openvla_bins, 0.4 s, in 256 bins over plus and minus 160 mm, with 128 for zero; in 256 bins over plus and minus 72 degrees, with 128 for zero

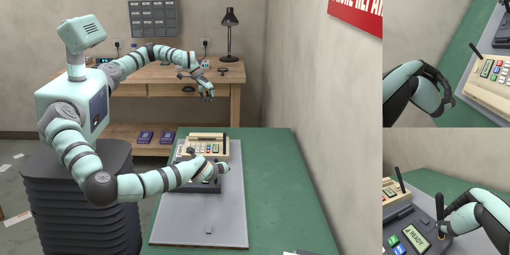R 88 159 1190, -14 35 93, 96 -17 20, 1, tips 13 31 104, 13 50 105, 5 38 53. L 70 -115 1492, 3 90 43, -86 -19 47, 0, tips 15 -33 90, 17 -43 91, 6 -37 57. Base. Camera 756, -3 -90 -43

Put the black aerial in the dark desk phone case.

128 132 131 128 128 128 0 128 128 128 128 127 127 128 128 128 128 128 128 128 128 128 0 128 128 128 128 128 128 128 128 128 128 128 128
